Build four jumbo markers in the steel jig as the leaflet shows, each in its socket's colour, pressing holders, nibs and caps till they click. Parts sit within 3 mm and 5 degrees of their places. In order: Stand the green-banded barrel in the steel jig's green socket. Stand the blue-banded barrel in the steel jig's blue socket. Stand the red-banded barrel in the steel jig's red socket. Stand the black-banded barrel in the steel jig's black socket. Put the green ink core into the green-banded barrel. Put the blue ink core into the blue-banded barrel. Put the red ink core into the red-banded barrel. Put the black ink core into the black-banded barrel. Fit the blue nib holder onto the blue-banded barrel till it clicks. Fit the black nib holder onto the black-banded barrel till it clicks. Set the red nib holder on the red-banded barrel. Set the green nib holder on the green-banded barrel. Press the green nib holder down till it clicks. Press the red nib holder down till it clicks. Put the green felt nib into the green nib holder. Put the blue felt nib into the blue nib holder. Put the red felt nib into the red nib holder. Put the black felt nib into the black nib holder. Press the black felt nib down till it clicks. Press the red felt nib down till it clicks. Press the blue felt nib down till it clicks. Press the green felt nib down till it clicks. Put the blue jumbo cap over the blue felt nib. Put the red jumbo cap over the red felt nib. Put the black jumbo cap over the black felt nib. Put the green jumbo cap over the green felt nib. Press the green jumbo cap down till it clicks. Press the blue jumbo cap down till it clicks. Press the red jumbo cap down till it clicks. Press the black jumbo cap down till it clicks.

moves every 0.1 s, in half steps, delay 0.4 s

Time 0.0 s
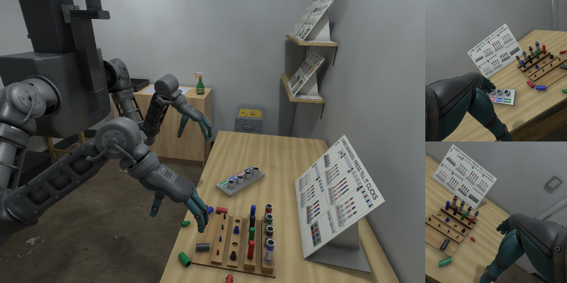C527 R483602355500600500599500483096t515488623i521606624m504606625r487607622e382598342 L483605470500600499402500517096t515512623i521394624m504394625r487393622e418629511

hold
R500496500 L500496500
R500488500e500488500 L500488500e500488500
R500474500e500474500 L500474500e498474500
R500462500e498462500 L500462500e498462502
R500454500e502456500 L500454500e502456498
R500448500e504454498 L500448500e506452496
R500448498e504454498 L500448500e506454496
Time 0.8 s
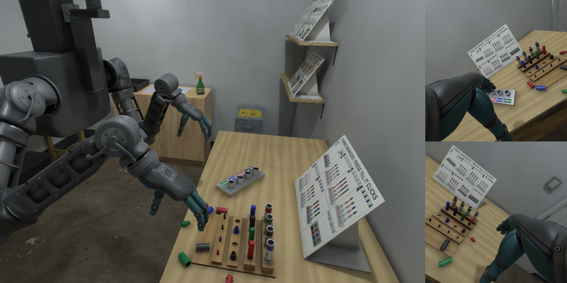C527 R483600356500600500599501483096t515488623i521606624m504606625r487607622e382597342 L483603470500600499402500517096t515512623i521394624m504394625r487393622e418628510

R500454498e502456500 L500454500e504456498
R500460500e500458500 L500460500e500458500
R500460502e500458500 L500460500e500458500
R500458500e500458500 L500458500e500458500
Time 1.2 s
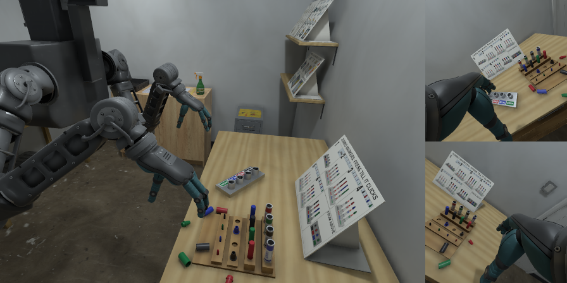C527 R483590355500600500599500483096t515488623i521606624m504606625r487607622e383588342 L483593470500600499402500517096t515512623i521394624m504394625r487393622e418619510

R500458500e500458500 L500460500e498458502
R500458500e500458500 L500460500e498458502
R500460500e500458500 L500460500e498458500
R500458500e500458500 L500456500e502456498
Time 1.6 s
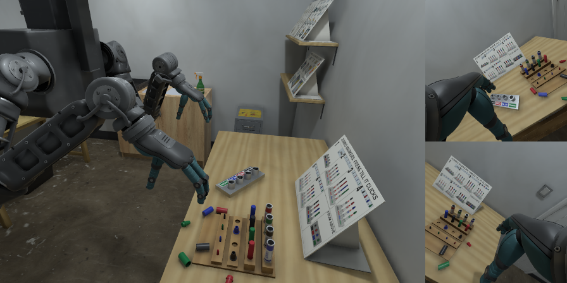C527 R483581355499600500599501483096t515488623i521606624m504606625r487607622e383579342 L483584470500600499402500517096t515512623i521394624m504394625r487393622e419610510

R500458500e500458500 L500458500e500458500
R500458500e500458500 L500460500e500458502
R500458500e500458500 L500458500e500458500
R500460500e500458500 L500458500e500458500
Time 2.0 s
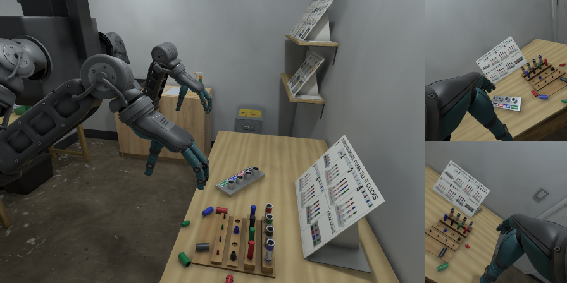C527 R483572355500600500599501483096t515488623i521606624m504606625r487607622e383571342 L483576470500600499402500517096t515512623i521394624m504394625r487393622e419601510

R500466500e498460500 L500464500e496460502
R500476500e494468502 L500476500e490468506
hold
hold
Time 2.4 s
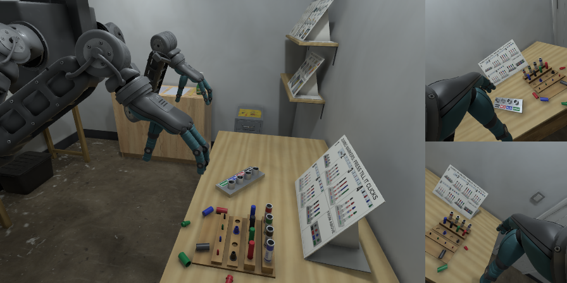C527 R483563355500600500599501483096t515488623i521606624m504606625r487607622e383562342 L483567470500600499402500517096t515512623i521394624m504394625r487393622e419592510

hold
hold
hold
hold
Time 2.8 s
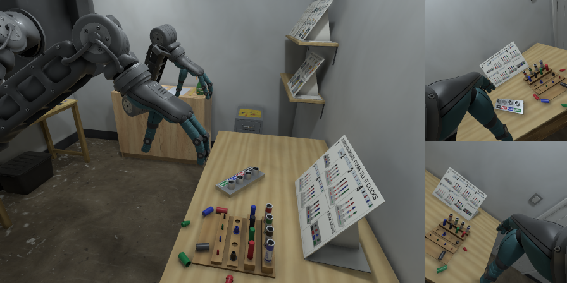C527 R483559355500600500599501483096t515488623i521606624m504606625r487607622e382555342 L483563470500600499402500517096t515512623i521394624m504394625r487393622e417586511

Le510498512
Le516498520
hold
hold
hold
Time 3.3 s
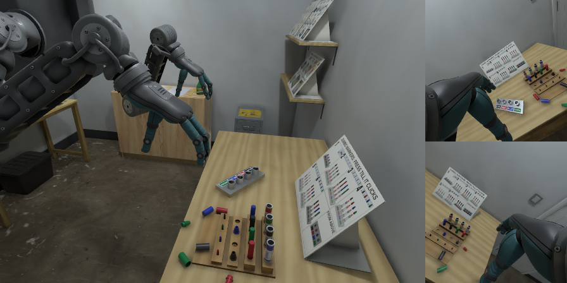C527 R483559355500600500599500483096t515488623i521606624m504606625r487607622e382555342 L483563470500600499402500517096t515512623i521394624m504394625r487393622e417586511

B500500502
B500500508
B500500518
B500500529
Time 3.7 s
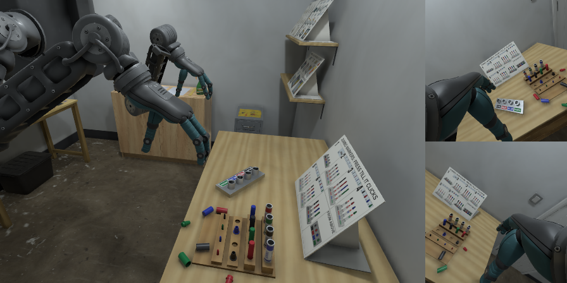C527 R483559355500600500599501483096t515488623i521606624m504606625r487607622e382555342 L483562470500600499402500517096t515512623i521394624m504394625r487393622e419586513

B500500539
B500500549
B500500558
B500500566
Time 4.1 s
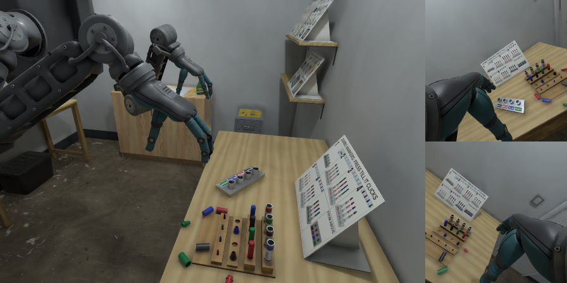C527 R487559359500600500599501487096t515488623i521606624m504606625r487607622e388555343 L483562474500600499401500514096t515512623i521394624m504394625r487393622e417586516

B500500572
B500500577
B500500580
B500500582
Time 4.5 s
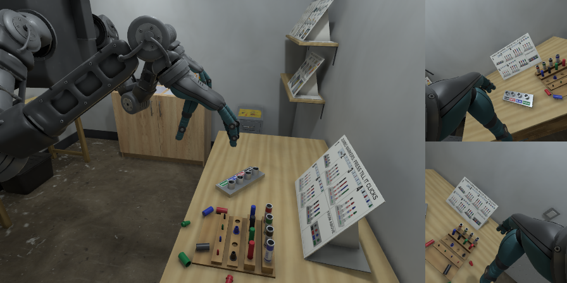C527 R500559375499600500600501499096t515488623i521606624m504606625r487607622e403555346 L482562488500600499400500501096t515512623i521394624m504394625r487393622e412586521

B500500582
B500500582
B500500579
B500500575
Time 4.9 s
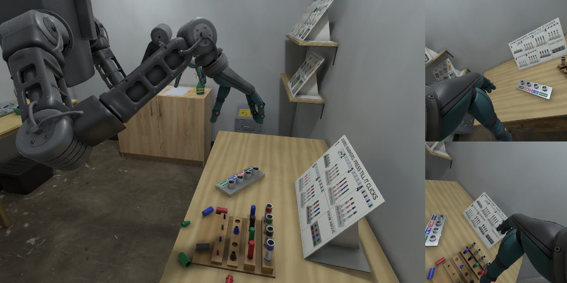C527 R519559407499600500598501521096t515488623i521606624m504606625r487607622e430555357 L476562513501600499402500479096t515512623i521394624m504394625r487393622e401586529

B500500570
B500500564
B500500555
B500500546
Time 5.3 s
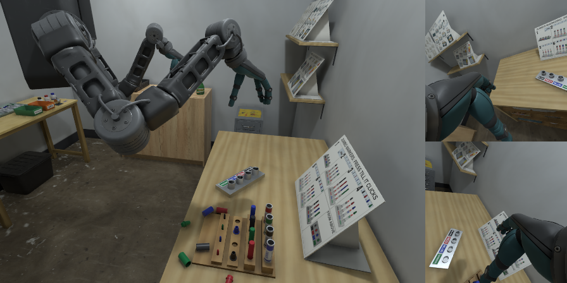C527 R531559448499600500589501546096t515488623i521606624m504606625r487607622e461555380 L462562540501600499411500454096t515512623i521394624m504394625r487393622e383586536

B500500536
L500500500 B500500526
B500500515
hold
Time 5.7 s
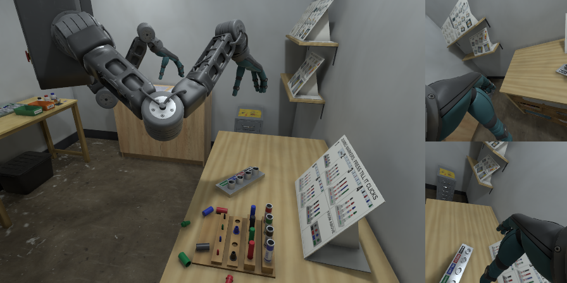C527 R533559475499600500580501560096t515488623i521606624m504606625r487607622e472555393 L450562554501600499419500441096t515512623i521394624m504394625r487393622e374586538

hold
hold
hold
hold
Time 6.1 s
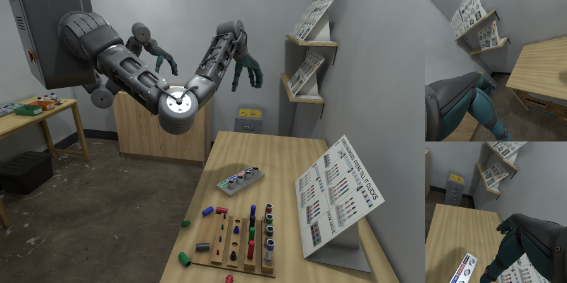C527 R532559489499600500575501566096t515488623i521606624m504606625r487607622e479555402 L443562561501600499425500434096t515512623i521394624m504394625r487393622e369586538

hold
Ri501500500r500495501
Rm501500500r500472499
Ri502500500m502500500r501440477
Rr502443452
Rr506470453
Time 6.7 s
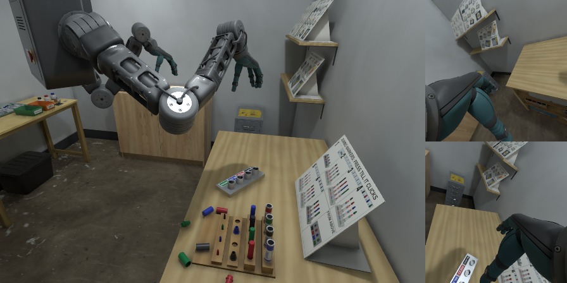C527 R532559488499600500575500566096t515488623i521606624m504606625r487607622e479555402 L443562561501600499425500434096t515512623i521394624m504394625r487393622e369586538

Rr502494470
hold
Rr500500495
R500498494500502500500t500509501i500488501m500491500
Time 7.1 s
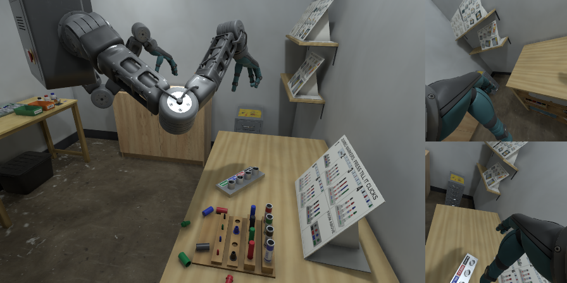C527 R532559488499600500575500566096t515488623i523605624m506606625r490542586e479555402 L443562561501600499425500434096t515512623i521394624m504394625r487393622e369586538

R504490478500506500500t500512501i500485501m500488500
R507492458500512500500t500514501i501487500m500488500
R509510442500518500500t500512500i501489500m500488500
R509530434500522500500t500512500i500488500m500488500
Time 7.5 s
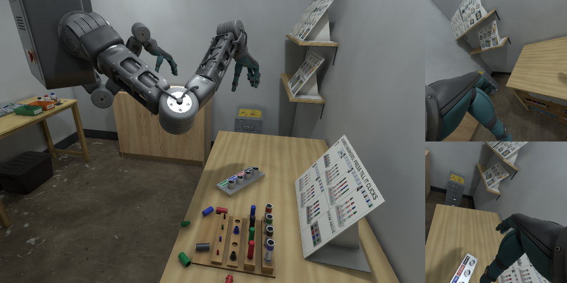C527 R532559488499600500575500566096t515488623i523606624m506606625r490540567e479555402 L443562561501600499425500434096t515512623i521394624m504394625r487393622e369586538

R511544428498526500500t500512500i500488500m500488500
R513550426498528500500t500511500i500488500m500488500
R513556426500528500500t500510500i500495500m501488500
R511558428500530500500t500508500i500495500m501495500
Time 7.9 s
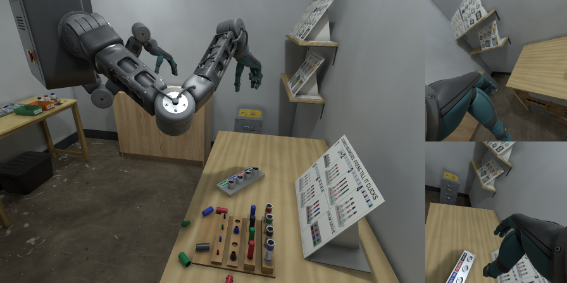C527 R534560479499600500581500558067t515505624i524586625m506589625r490540566e474555394 L443562561501600499425500434096t515512623i521394624m504394625r487393622e369586538

R511558428498532500500t500502500m500496500
R513558428498534500500i500499500m500499500
R513558428500536500500t500506499i499497499m500495499r500500499
R511558428500536500500t500502500i500499500m500499500
